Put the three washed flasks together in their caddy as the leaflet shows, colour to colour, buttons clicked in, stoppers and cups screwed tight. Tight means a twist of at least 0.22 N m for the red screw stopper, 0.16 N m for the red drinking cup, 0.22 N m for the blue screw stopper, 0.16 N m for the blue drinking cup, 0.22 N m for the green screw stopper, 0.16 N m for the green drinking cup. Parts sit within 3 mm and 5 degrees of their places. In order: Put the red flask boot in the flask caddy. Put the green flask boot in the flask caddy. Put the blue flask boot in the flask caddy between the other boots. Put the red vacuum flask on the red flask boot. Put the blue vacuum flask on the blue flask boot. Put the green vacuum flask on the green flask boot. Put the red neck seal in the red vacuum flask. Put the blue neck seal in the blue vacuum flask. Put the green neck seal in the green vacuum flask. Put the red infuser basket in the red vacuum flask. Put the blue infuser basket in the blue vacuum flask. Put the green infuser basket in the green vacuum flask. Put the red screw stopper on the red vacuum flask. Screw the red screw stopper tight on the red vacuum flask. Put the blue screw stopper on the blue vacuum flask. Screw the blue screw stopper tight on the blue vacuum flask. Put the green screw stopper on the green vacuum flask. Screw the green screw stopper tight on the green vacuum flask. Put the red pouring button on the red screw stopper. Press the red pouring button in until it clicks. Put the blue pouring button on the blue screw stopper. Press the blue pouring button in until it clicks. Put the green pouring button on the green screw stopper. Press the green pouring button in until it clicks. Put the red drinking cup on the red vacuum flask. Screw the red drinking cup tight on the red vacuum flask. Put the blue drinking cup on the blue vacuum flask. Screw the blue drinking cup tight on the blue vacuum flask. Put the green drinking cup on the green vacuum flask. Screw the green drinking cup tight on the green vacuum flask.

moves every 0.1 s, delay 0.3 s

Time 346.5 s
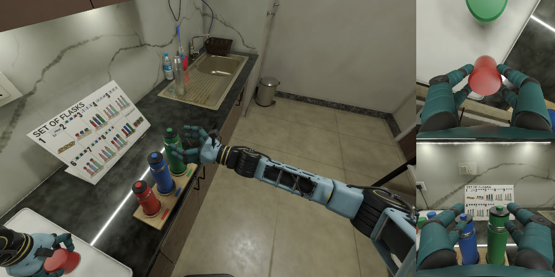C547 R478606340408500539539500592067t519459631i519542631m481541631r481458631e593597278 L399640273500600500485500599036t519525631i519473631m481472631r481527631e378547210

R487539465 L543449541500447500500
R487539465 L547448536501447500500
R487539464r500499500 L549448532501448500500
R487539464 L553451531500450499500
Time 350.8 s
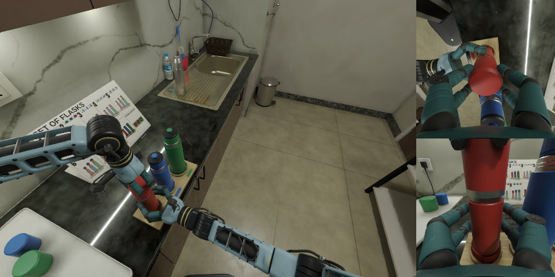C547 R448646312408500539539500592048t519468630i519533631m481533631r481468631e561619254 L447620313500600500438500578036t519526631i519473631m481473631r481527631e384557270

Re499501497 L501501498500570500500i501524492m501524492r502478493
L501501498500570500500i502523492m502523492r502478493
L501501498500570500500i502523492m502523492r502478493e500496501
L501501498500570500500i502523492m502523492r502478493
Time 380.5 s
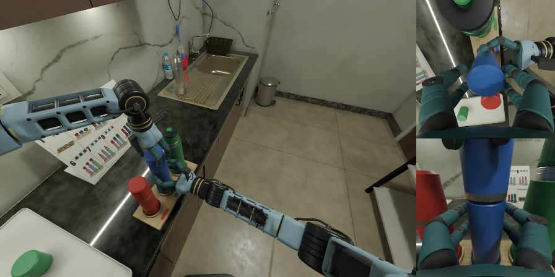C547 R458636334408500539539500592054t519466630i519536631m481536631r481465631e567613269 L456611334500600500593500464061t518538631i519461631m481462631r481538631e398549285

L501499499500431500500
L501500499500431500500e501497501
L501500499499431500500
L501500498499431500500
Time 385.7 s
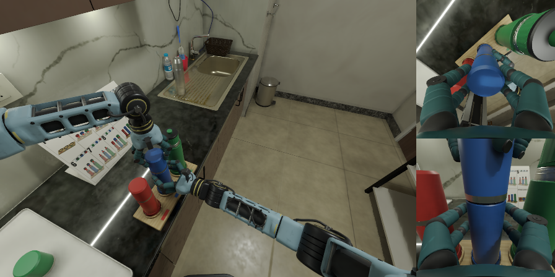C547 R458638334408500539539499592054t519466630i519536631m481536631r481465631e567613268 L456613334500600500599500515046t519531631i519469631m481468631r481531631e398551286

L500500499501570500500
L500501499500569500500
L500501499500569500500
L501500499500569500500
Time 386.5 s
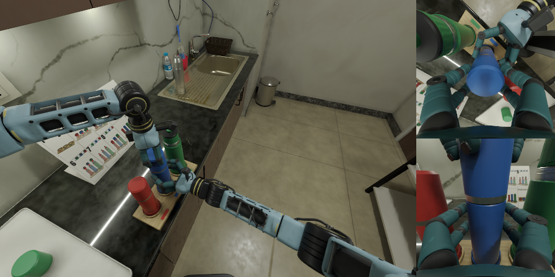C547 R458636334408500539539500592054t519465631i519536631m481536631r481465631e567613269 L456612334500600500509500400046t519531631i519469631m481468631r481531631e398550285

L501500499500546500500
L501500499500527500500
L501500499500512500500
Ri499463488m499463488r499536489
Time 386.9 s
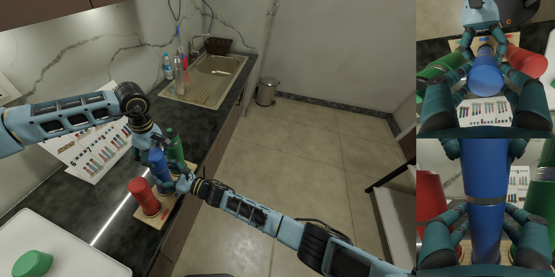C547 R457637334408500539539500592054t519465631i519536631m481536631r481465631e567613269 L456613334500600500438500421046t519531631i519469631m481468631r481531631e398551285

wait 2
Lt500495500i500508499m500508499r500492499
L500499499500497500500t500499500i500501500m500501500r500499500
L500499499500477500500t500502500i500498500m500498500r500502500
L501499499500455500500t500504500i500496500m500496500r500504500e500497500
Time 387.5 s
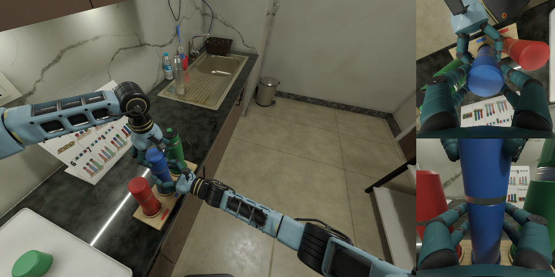C547 R458637334408500539539500592054t519465631i519536631m481536631r481465631e567613269 L456613334500600500431500428046t519531631i519468631m481468631r481531631e398551285

Ri499463488m499463488r499536489 L501500499500440500500t500506500i500494500m500495500r500507500
Ri499463488m499463488r499536489 L501499499500435500500t500506500m500495500
Ri499463488m499463488r499536489 L500500499500434500500t500503500i500497500m500497500r500504500
Ri499463488m499463488r499536489 L500499499500434500500
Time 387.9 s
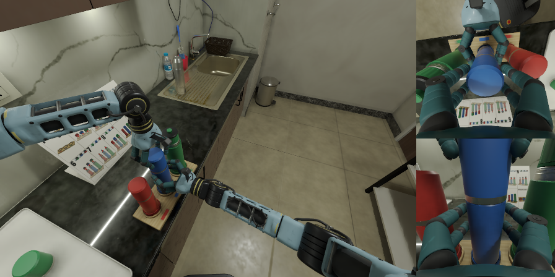C547 R458637334408500539539500592054t519465631i519536631m481536631r481465631e567613269 L456613334500600500478500402056t519536631i519464631m481464631r481536631e398551285

Ri499463488m499463488r499536489e499501501 L501499499500434500500e501498501
Ri499463488m499463488r499536489 L501499499500434500500
Ri499463488m499463488r499536489 L501499499500434500500
Ri499463488m499463488r499536489 L501500499500436500500
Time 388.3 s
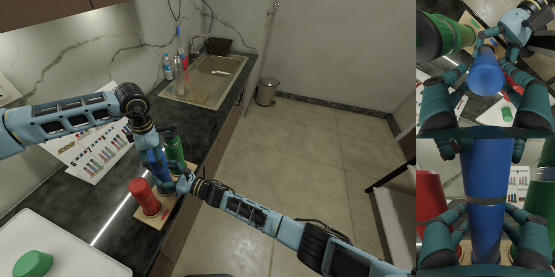C547 R458637334408500539539500592054t519465631i519536631m481536631r481465631e567613268 L456613334500600500557500418059t519538631i519462631m481462631r481538631e398551285

Ri499463488m499463488r499536489 L501500499500445500500
Ri499463488m499463488r499536489 L501500499500458500500
Ri499463488m499463488r499536489 L501499499500475500500
Ri499463488m499463488r499536489
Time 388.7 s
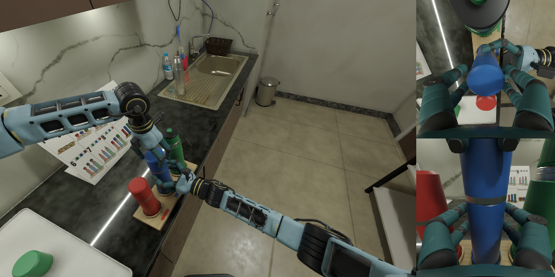C547 R458637334408500539539500592054t519465631i519536631m481536631r481465631e567613268 L456613334501600500596500473059t519538631i519462631m481462631r481538631e398551285

Ri499463488m499463488r499536489
Ri499463488m499463488r499536489
Ri499463488m499463488r499536489
Ri499463488m499463488r499536489 Lt500495500i500505500m500505500r500495500
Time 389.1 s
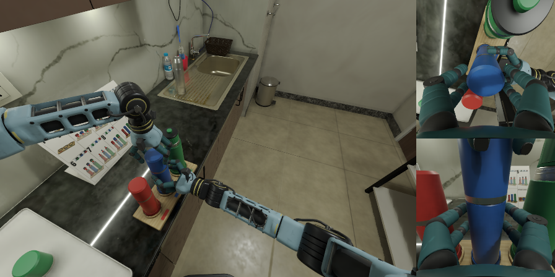C547 R458637334408500539539500592054t519465631i519536631m481536631r481465631e567613268 L456613334501600500600499494059t519538631i519462631m481462631r481538631e398551285

Ri499463488m499463488r499536489
Ri499463488m499463488r499536489 Lt500495500m500505500r500495500
Ri499463488m499463488r499536489 Lt500495500i500505500m500505500r500495500
Ri499463488m499463488r499536489 Lt500495500i500505500m500505500r500495500
Ri499463488m499463488r499536489 Lt500500501i500505500m500505500r500495500
Ri499463487m499463487r499536488 Lt500498499i500504499r500496499
Ri499463487m499463487r499536488 Lt500491498i500513497m500513497r500487497
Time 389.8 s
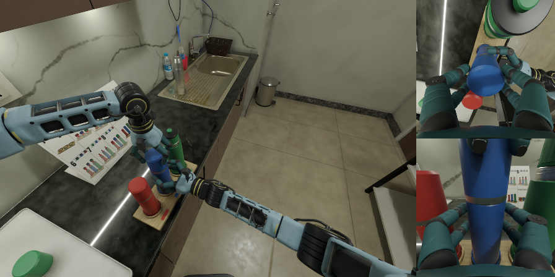C547 R458637334408500539539500592054t519465631i519536631m481536631r481465631e567613268 L456613334501600500600499494048t519533631i519468632m481468631r481532631e398551285

Ri499463488m499463488r499536489 L500500499500503500500t500484496i500522494m500521494r500478494
Ri499463488m499463488r499536489 L500500499500519500500t500484496i500524493m500524493r500476493e500497500
Ri499463488m499463488r499536489 L501500499500537500500
Ri499463488m499463488r499536489 L501500499501550501500
Ri499463488m499463488r499536489 L501500499501554501500r500477494
Ri499463488m499463488r499536489 L500500499500555500500
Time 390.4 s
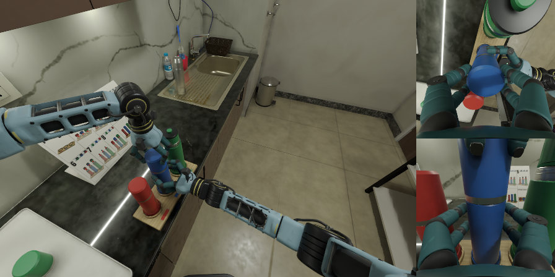C547 R458637334408500539539500592054t519465631i519536631m481536631r481465631e567613268 L456613334501600500598499481044t519530630i519470631m481469631r481531631e398551285

Ri499463488m499463488r499536489 L500500499500555500500
Ri499463488m499463488r499536489 L500500499500555500500
Ri499463487m499463487r499536488 L501500499500553500500
Ri499463487m499463487r499536488 L501500499500546500500
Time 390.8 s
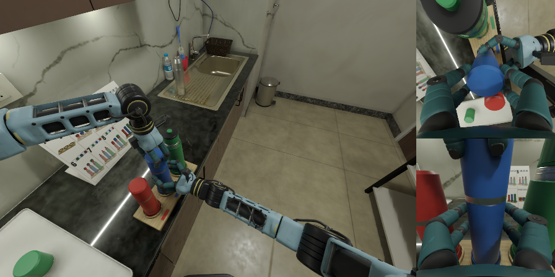C547 R458638334408500539539500592054t519465631i519536631m481536631r481465631e566614268 L456614334500600500565500424044t519530630i519470631m481469631r481530631e398552285

Ri499463488m499464488r499536489 L501500499500536500500
Rt500525494i499465489m499465489r499538488 L501500499500523500500
Ri499466489m499466489r499538487 Le501496500
Ri499466489m499466489r499538487 Lt498490498i501520495
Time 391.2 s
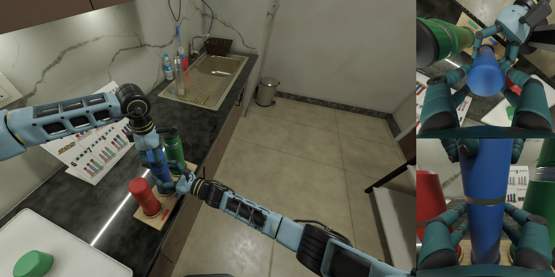C547 R458638334409500541541499591054t519464631i519534630m481534630r481464631e566614267 L456614334500600500511500401043t521529630i519470631m481470631r481532631e398552285

Ri499466489m499466489r499538487
Ri499466489m499466489r499538487
Rt500520496i499474493m499474493r499530492 Lt499492499i501514497m501518496r501480496
R503500498t500507499i500491499m500491499r500510499 L500499498t499497499i500505499m500506499r500493499
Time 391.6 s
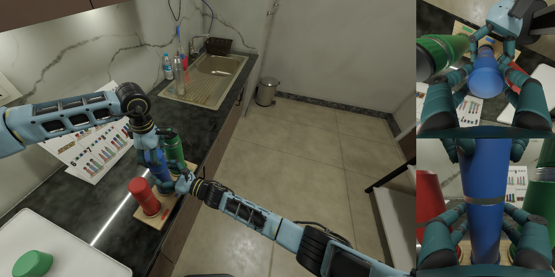C547 R457636334409500542542499591054t519464631i519534630m481534630r481464631e566614267 L457612335500600500499500400038t521527630i519472630m481469631r481533631e398550286

R504500497t500499500i500501500m500501500r500499500 L500497498t500501500i500499500m500499500r500501500
R509500495t500497500i500503500m500503500r500497500 L500489499t500503500i500497500m500497500r500503500
R516500492t500495500i500505500m500505500r500495500 L500480499t500505500i500495500m500495500r500505500
R526499488t500488499i500514500m500514500r500488499 L499471497t499519501i500481500m500484500r500517500
R533498485t500490500i500512501m500512501r500490500 L496469495501500500500t499523500m500483500r500515500
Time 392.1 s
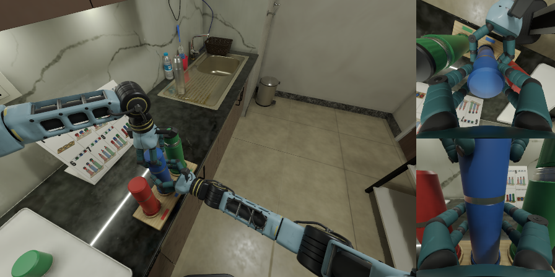C547 R458636334409500541541499591058t519462631i519536630m481536630r481462632e568614267 L457612334500600500498500400041t521528630i519471631m481467631r481535631e398549285

R535498487t500494500 L485475487500496500500t498515500i500486500m500490500r500508500
R533499492m500503500r500498500 L471484479500489500500t498504500i500494500
R527500504i500501500 L456497468500478500500
R521500516 L446508461499468500500
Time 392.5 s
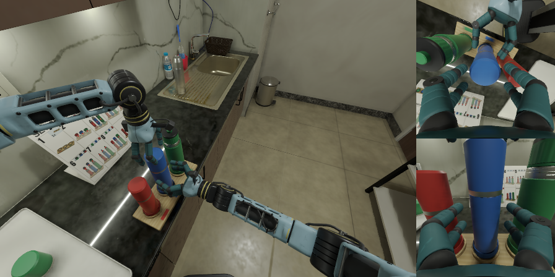C547 R467636330408500540540500592079t519451631i519547631m481547631r481452631e578613264 L455602333501600501497501400075t520547631i519456631m481453631r481548632e395546283

R518499530 L441519456499460500500
R517499538 L441527455499454500500
R516499540 L443532454499451501500
R514499537 L445533454498449501500
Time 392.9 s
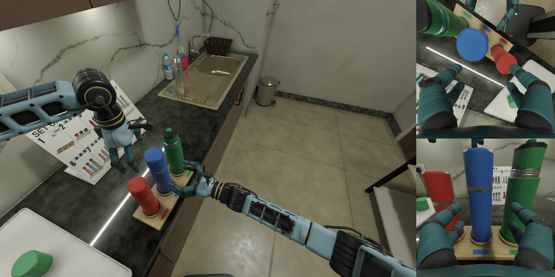C547 R476636332408500539539500592081t519451631i519549631m481548631r481452631e583610266 L439602322501600501525501403079t519548631i519452631m481452631r481548631e382548266

R511499529 L445533454498448500500
R508499520 L444533454499447500500
R505499510 L444532455499447500500
Re498498503 L444532455499448501500e507503438
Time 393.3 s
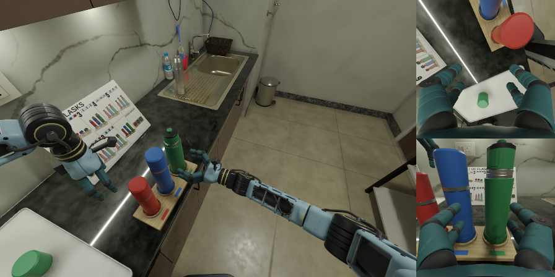C547 R482636348408500539539500592081t519451631i519549631m481548631r481452631e581606274 L416615304501600501581500442079t519547631i519452631m481452631r481548631e374553240

R502499501 L445532456499450501500e510501444
L445533456500452501500e514502452
L445533456500455501500e515501458
L445533457499459501500
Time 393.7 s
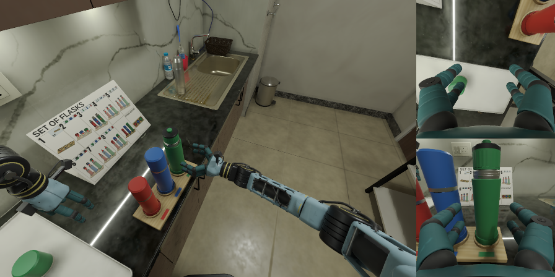C547 R483636351408500539539500592081t519451631i519549631m481548631r481452631e580606276 L398625291501600500600499496079t519547631i519452631m481452631r481548631e376554217

L449531460500466501500
L455529465500474501500
L468525474500485501500
L480520484e501503498
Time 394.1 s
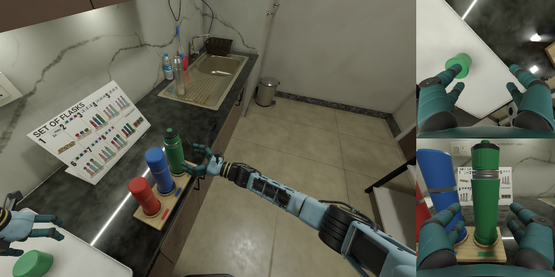C547 R483637351408500539539500592081t519451631i519549631m481548631r481452631e580606277 L376640274501600500585499553079t519547631i519452631m481452631r481548631e381555203

L492512493
L498505497
hold
hold
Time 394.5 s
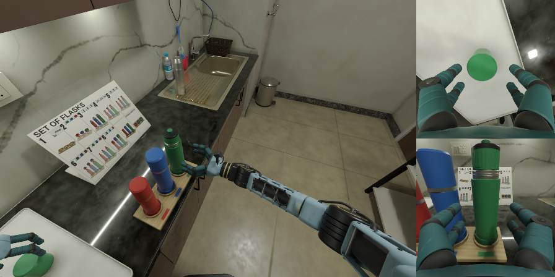C547 R484637351408500539539500592081t519451631i519549631m481548631r481452631e580606277 L367647267501600500576499564079t519547631i519452631m481452631r481548631e382555202

L501511499t500495500i500505500m500505500r500496500
L501522499500500501500
L501525499m500505500r500496500
L501520499t500495500i500505500m500505500r500496500
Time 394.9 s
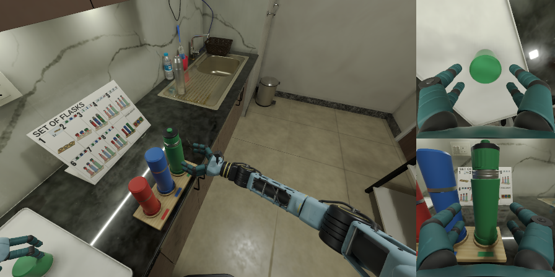C547 R483636351408500539539500592081t519451631i519549631m481548631r481452631e580606277 L366648267500600500577499564079t519547631i519452631m481452631r481548631e381555202

L501511499t500495500i500505500m500505500r500496500
Lt500495500i500505500m500505500r500496500
Lt500495500i500505500m500505500r500496500
Lt500495500i500505500m500505500r500496500
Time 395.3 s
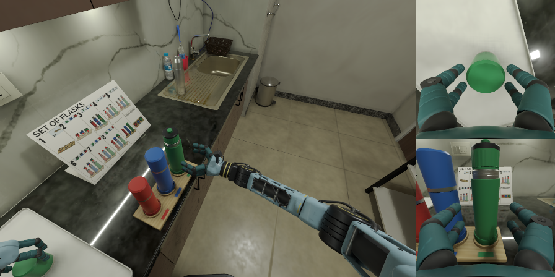C547 R484636351408500539539500592081t519451631i519549631m481548631r481452631e580606276 L366657267500600500577500564065t519540631i519459631m481459631r481543631e380556206

Lt500495500i500505500m500505500r500495500
Lt500499500i500505500m500505500
Li500499500m500501500r500495500
Lt500501500i500499500r500495500
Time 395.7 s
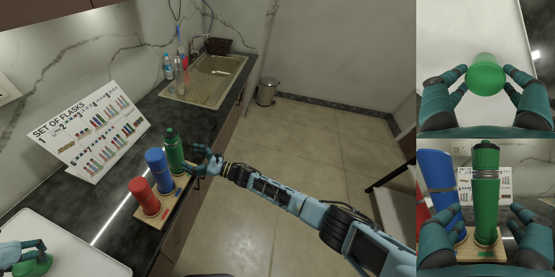C547 R483636351408500539539500592081t519451631i519549631m481548631r481452631e580606277 L366657267500600500577500564056t519535631i519463631m481464631r481538631e379556207

L501495499m500499500r500495500
L501489499t500497499i500506499m500506499r500496499e503500493
L501484499t500490499i500515498m500515498r500487498e504500491
L501482499t500485497i500524495m500524495r500478495e504499491
L501486499t500484497i500525495m500525495r500476494e503500494
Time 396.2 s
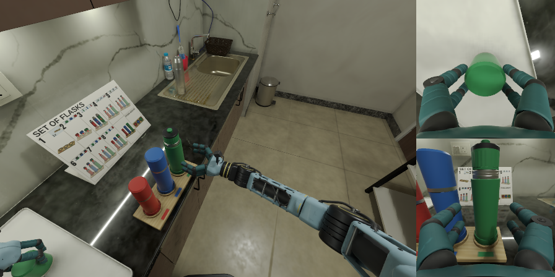C547 R484637351408500539539500592081t519451631i519549631m481548631r481452631e580606276 L366655266500600500577500564056t519535631i519463631m481464631r481534631e380555205

L501493499r500476494
hold
Lm500524494
hold
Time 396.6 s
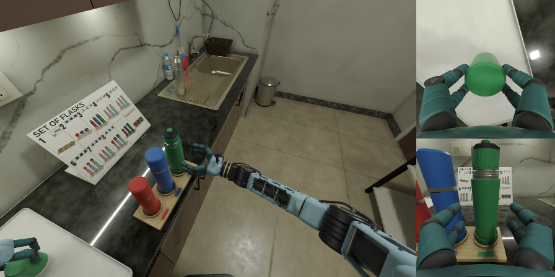C547 R483637351408500539539500592081t519451631i519549631m481548631r481452631e580606277 L366651267500600500577500564052t519534631i519465631m481466631r481533631e381555203

R500499499 L502498500
R495498501 L505490502
R489495504 L509482507500499500500
R481492507 L518473517500494500500
R475490510 L528467528500487500500
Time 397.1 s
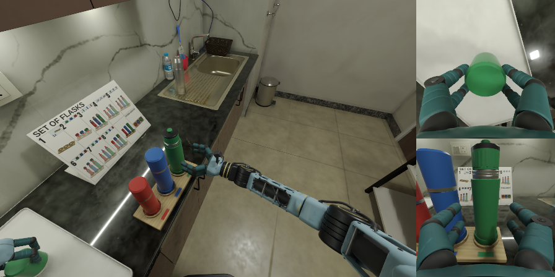C547 R483636351408500539539500592081t519451631i519549631m481548631r481452631e580606277 L367650267500600500577500564052t519534631i519465631m481466631r481533631e381555203

R471488511 L538463537500477500500e492503519
R472489511 L544462543500469500500e489506528
R478491509 L547461545500462500500e487505537
R485493506 L547460546500457499500e487504544
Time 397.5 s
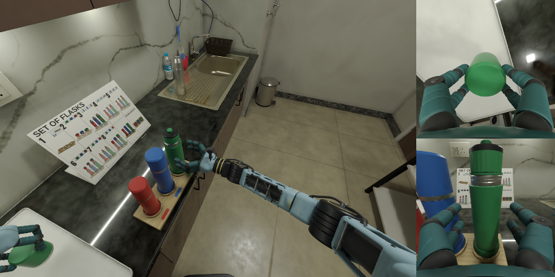C547 R474633355408500539539500592081t519451631i519549631m481548631r481452631e573605281 L375639276499600500567500575052t519534631i519465631m481466631r481533631e380555205

R493495502 L547460546500453499500
L547460546500451499500
R500499499 L548461545500449500500
R501499499 L548461545500448500500
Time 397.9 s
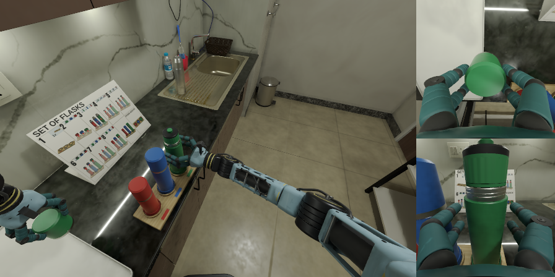C547 R467631357408500539539500592081t519451631i519549631m481548631r481452631e567603283 L394623295499600500514500599052t519534631i519465631m481466631r481533631e376556219

L548461545500447500500
L547461545501447499500
L548461545501447499500
L548461545501447500500e523478562
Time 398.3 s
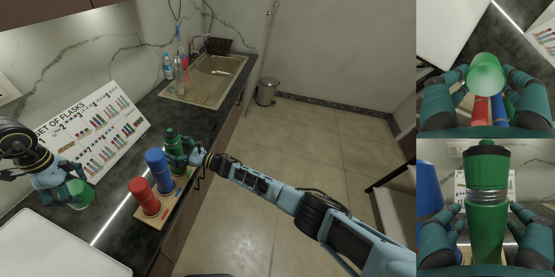C547 R467631357408500539539500592081t519451631i519549631m481548631r481452631e567603283 L408611309499600499458500591052t519534631i519465631m481466631r481533631e374552241

L550462545501448500500
L551464544501448500500
L553469544501449500500
L555474544501451500500
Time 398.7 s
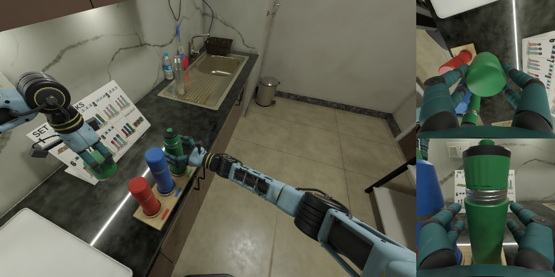C547 R467631357408500539539500592081t519451631i519549631m481548631r481452631e567603283 L427595328499600499408500539052t519534631i519465631m481466631r481533631e382545264

L558480544501456500500
L560486543501461500500
L557493539501471500500
L551499533502480500500
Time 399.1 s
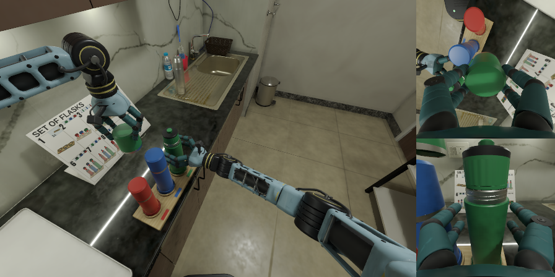C547 R467631357408500539539500592081t519451631i519549631m481548631r481452631e567603283 L447586345500600498402499481052t519534631i519465631m481466631r481533631e398539283

L538504524502487500500
L525506515502491499500
L512505507502495499500
hold
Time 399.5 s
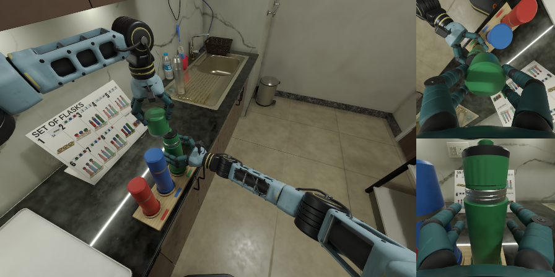C547 R467631357408500539539500592081t519451631i519549631m481548631r481452631e566603282 L464586356499600498410499457052t519534631i519465631m481466631r481533631e417537295

hold
hold
hold
L500500499
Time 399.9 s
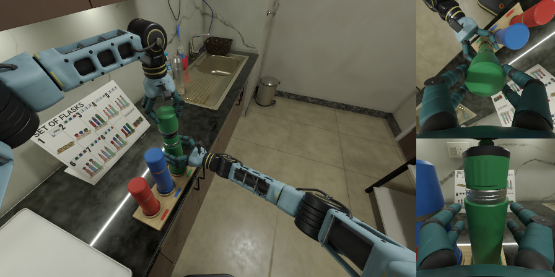C547 R467631357408500539539500592081t519451631i519549631m481548631r481452631e567603283 L466587358500600500411500454052t519534631i519465631m481466631r481533631e421538296

hold
L499500498
L499500498
hold
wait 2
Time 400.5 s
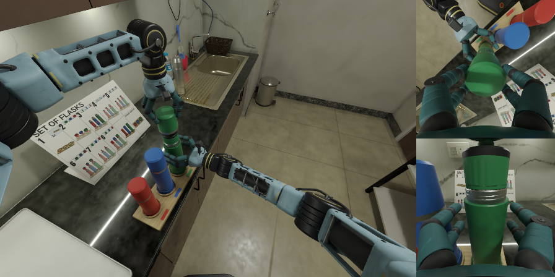C547 R467631357408500539539500592081t519451631i519549631m481548631r481452631e567603283 L466587358500600500411500454052t519534631i519465631m481466631r481533631e420538296

Rt500505500i500495500m500494500r500504500 L500503498500498500500
R500499500 L501508498500495501500
R500499500499500500500t500505500i500495500r500504500 L500515498500494501500
Rt500505500i500495500m500494500r500504500 L501520498500494500500
Rt500505500i500495500m500494500r500504500 L500524499500494500500
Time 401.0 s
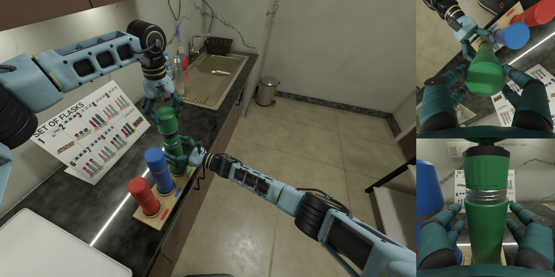C547 R467631357408500539539500592075t519455631i519546631m481545631r481454631e567603283 L466589358500600500412500452052t519534631i519465631m481466631r481533631e420538296

Rt500505500i500495500r500504500 L500524498500494500500
Rt500505500i500495500m500495500r500504500 L500525498500494500500
Rt500499500i500495500m500499500r500504500 L500523498500495500500
Rt500499500i500499500r500505500 L500518498501496500500
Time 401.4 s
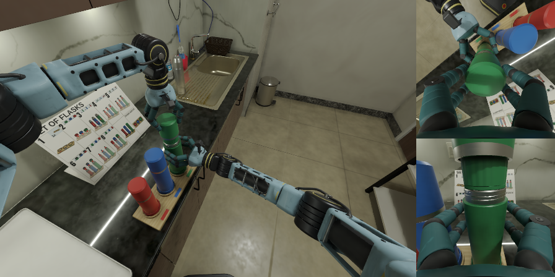C547 R467631357408500539539501592065t519459631i519541631m481540631r481458631e567603283 L466597358500600499416499445052t519534631i519465631m481466631r481533631e420542297

Rt500501500m500499500r500501500 L501512498501502500500
Rt500512499i500486499m500485499r500514499 L501505498500523499500
Rt500521497i500471495m500471495r500528495 L500502498500547500500e502501501
Rt500527494i500461489m500461489r500539489 L500502499500563500500
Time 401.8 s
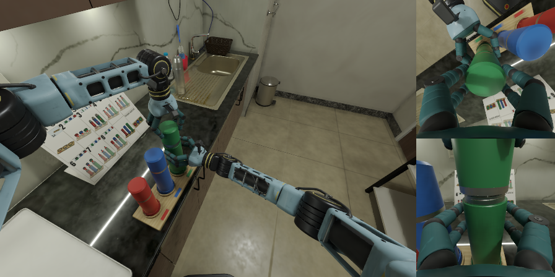C547 R467631357408500539539501592065t519459631i519540631m481540631r481459631e567603283 L466604358500600500417500444052t519534631i519465631m481466631r481533631e419545297

Rr500537489 L500502499500569500500
L500502499499570500500
L500502498500570501500
Rr500536490 L500501498500570501500
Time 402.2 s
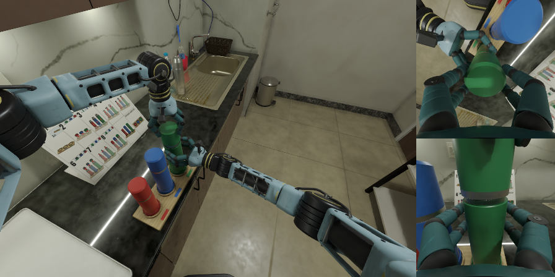C547 R467631357408500539539500592060t519462631i519538631m481538631r481462631e566603283 L466604358500600500400500504052t519534631i519465631m481466631r481533631e419545297

L500501498500570500500
L499502499500570500500
L499502499500570500500
L499502498500570500500
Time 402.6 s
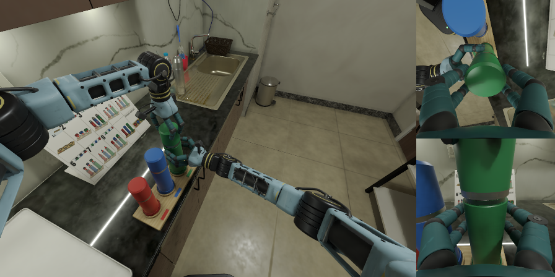C547 R467631357408500539539500592060t519462631i519538631m481538631r481462631e566603283 L466604358500600500439500579052t519534631i519465631m481466631r481533631e419546297

L499502498500570500500
L499502499500570500500
L499502499500570500500
L499502499500570500500
